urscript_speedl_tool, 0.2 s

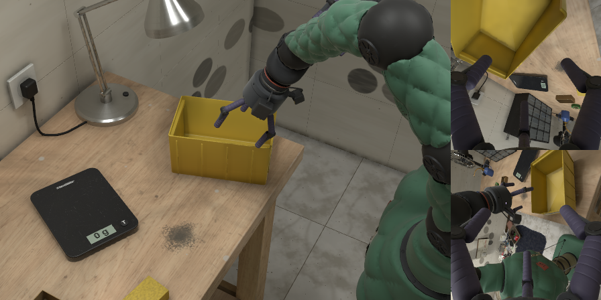R 233 749 1161, -73 53 -43, -25 37 89, 102. L 57 896 1015, -42 90 8, 69 38 -61, 102. Camera 1073, 2 69 72, 100 -3 0

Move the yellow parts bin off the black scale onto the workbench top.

speedl(in_tool([0.000, 0.000, 0.000, 0.00, 0.00, 0.00]), a=5) # right
rq_move(0) # right
speedl(in_tool([0.023, 0.046, -0.162, 0.00, 0.00, 0.00]), a=5) # left
rq_move(0) # left
